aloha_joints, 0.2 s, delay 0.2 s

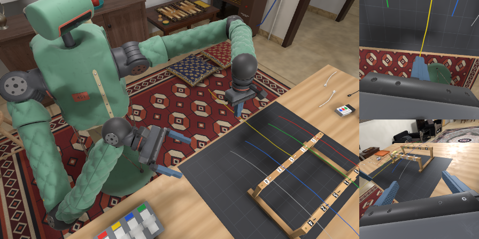R joints 53 5 -41 124 -150 80 24, 678 199 1035, 62 72 -31, 75 -66 0, 110. L joints -23 95 40 125 -82 95 39, 567 508 962, 15 1 -99, 2 -100 -1, 0. Torso joints 457. Camera 960 50 1586, -58 29 -76, 46 89 -1
[-0.400, 1.664, 0.698, 2.176, -1.437, 1.650, 0.685, 0.00, 0.922, 0.081, -0.718, 2.156, -2.620, 1.403, 0.424, 1.00, 0.457]

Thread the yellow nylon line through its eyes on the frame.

[-0.423, 1.723, 0.680, 2.091, -1.412, 1.605, 0.616, 0.00, 0.922, 0.081, -0.717, 2.156, -2.619, 1.402, 0.424, 1.00, 0.458]
